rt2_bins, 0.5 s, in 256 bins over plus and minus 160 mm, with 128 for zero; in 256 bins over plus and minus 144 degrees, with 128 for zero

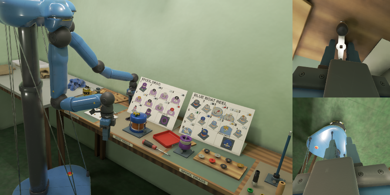R 318 -378 130, 0 0 -100, -35 -94 0, 24. L 588 353 14, 0 1 -100, 78 -63 0, 28. Base. Camera 210 -1619 862, 23 90 -36, 97 -21 8

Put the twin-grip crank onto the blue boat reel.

0 128 128 128 128 128 128 190 128 128 128 128 128 128 254 128 128 128
